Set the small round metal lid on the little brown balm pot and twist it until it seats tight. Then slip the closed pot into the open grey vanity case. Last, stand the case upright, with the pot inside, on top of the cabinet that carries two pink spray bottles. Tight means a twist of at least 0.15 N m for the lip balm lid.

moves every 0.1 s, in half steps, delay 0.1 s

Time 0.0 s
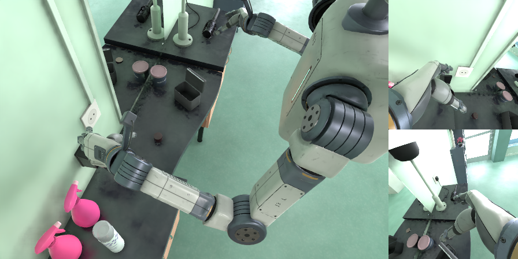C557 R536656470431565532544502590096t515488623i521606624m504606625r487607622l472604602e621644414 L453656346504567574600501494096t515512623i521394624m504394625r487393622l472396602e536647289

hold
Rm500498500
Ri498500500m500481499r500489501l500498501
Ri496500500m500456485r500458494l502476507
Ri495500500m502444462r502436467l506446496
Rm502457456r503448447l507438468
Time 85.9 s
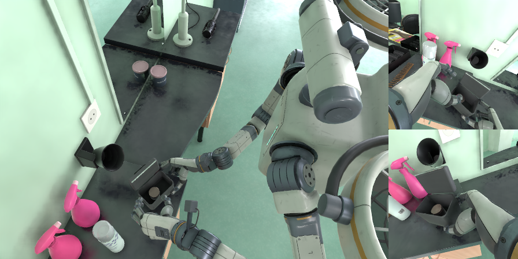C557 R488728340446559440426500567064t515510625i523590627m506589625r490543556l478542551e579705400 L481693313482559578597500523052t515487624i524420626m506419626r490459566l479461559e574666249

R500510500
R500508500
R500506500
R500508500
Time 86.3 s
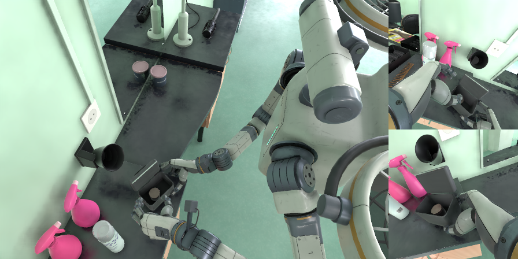C557 R488730340446558440426500567064t515510625i523590627m506589625r490543556l478542551e580705400 L481693313482559578597500523052t515487624i524420626m506419626r490459566l479461559e574666249

R500508500
R500510500
R500510500
R500498500t499532493
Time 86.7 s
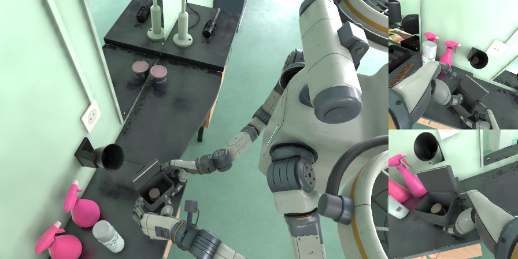C557 R488731340446558439426500567064t517510625i523590627m506589625r490543556l478542551e580705400 L481693313482559578597500523052t515487624i524420626m506419626r490459566l479461559e574666249

hold
R500498500
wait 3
Rt500524496i500490500m500485498
Rt500508500i500497500m500495500
Rt500499500i500501500m500501500
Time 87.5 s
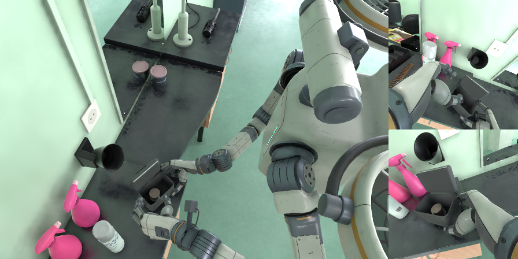C557 R488731340446558439426500567065t515510625i523590627m506589625r490543556l478542551e580705399 L481693313482559578597500523052t515487624i524420626m506419626r490459566l479461559e574666249

Rt500497500i500503501m500503500
Rt500496500m500505500
Rt500481499i500510499m500515500r500498504l501498502
Rt500480498i500513497m500510500l501497503
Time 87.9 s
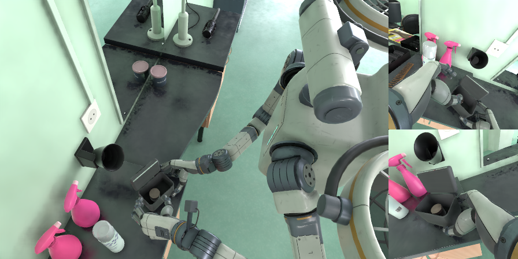C557 R488731340446558439426500567072t515506625i523594627m506592625r490543556l478542551e580705400 L481693313482559578597500523052t515487624i524420626m506419626r490459566l479461559e574666249

Rt500486498i500514495r500498507l500498505
Rt500499500i500507498m500499500r500500504
Ri500501500r500500504l500500502e488498508
Ri500497501l500500502e478496519
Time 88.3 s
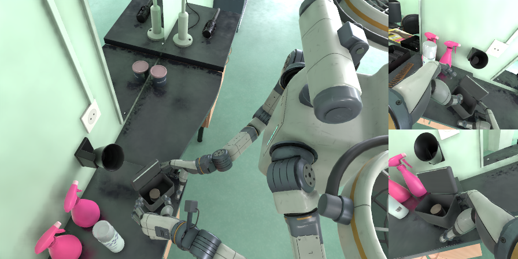C557 R488731340446558439426500567096t515489623i523608623m506602625r490541562l478539556e580705400 L481693313482559578597500523052t515487624i524420626m506419626r490459566l479461559e574666249

R501500503t500499500i500497501m500503500r500500502e476496523
R512494513i500498501r500500502e494498528
R524486526l501500502e513498535
R533478536r500499501
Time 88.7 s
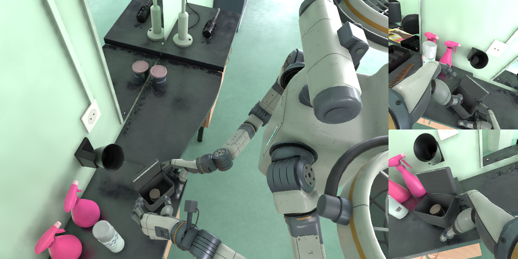C557 R490730341446558440426500567096t515490624i523603625m506604625r490541565l478539558e578704407 L481693312482559578597500523052t515487624i524420626m506419626r490459566l479461559e574666249

R538470540
R541462543e544496538
R541456543e542494537
R536462535e530492533
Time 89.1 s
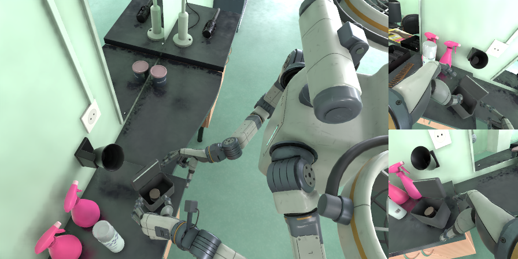C557 R497724349446558440426500567096t515489624i523604625m506604625r490540566l479539559e584704413 L481693313482559578597500523052t515487624i524420626m506419626r490459566l479461559e574666249

R525472524e519492524
R512486513e508494512
R505496504
hold
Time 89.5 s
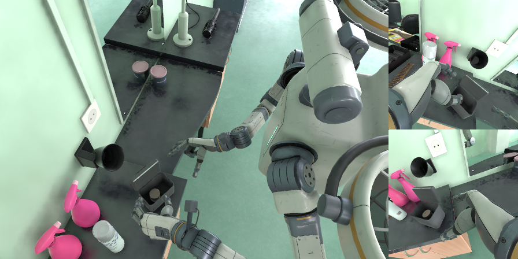C557 R503717355446558440426500567096t515489623i523604625m506604625r490540566l479539559e589702419 L481693313482559578597500523052t515487624i524420626m506419626r490459566l479461559e574666249

hold
hold
hold
hold
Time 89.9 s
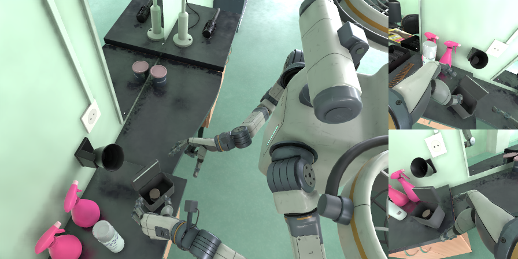C557 R503717355446558440426500567096t515489623i523604625m506604625r490540566l479539559e589702419 L481693313482559578597500523052t515487624i524420626m506419626r490459566l479461559e574666249

hold
hold
hold
hold
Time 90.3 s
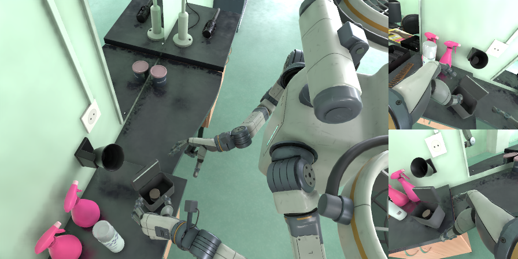C557 R503717355446558440426500567096t515489623i523604625m506604625r490540566l479539559e589702419 L481693313482559578597500523052t515487624i524420626m506419626r490459566l479461559e574666249

done
